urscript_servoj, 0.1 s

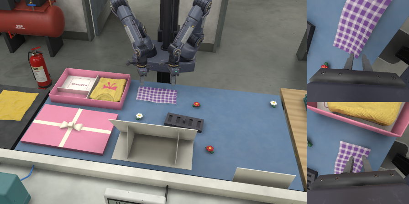R joints -13 33 8 115 -42 40 -59, 420 -98 77, 13 0 -99, -91 -39 -12, 26. L joints -29 29 -8 123 -37 32 -14, 387 98 77, 17 1 -98, -91 -39 -16, 25. Torso joints 487. Base. Camera 1776 214 1213, -72 -12 -69, -17 98 0
servoj([-0.2306, 0.5725, 0.1416, 2.0074, -0.7402, 0.6992, -1.0346]) # right
rq_move(194) # right
servoj([-0.5124, 0.5102, -0.1436, 2.1471, -0.6522, 0.5516, -0.2443]) # left
rq_move(196) # left
set_torso([0.487])
set_base([0.000, 0.000, 0.0000])

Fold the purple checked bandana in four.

servoj([-0.1822, 0.6204, 0.1985, 1.9234, -0.7027, 0.7719, -1.2036]) # right
servoj([-0.5383, 0.5355, -0.1532, 2.1160, -0.6040, 0.5677, -0.1502]) # left
rq_move(189) # left
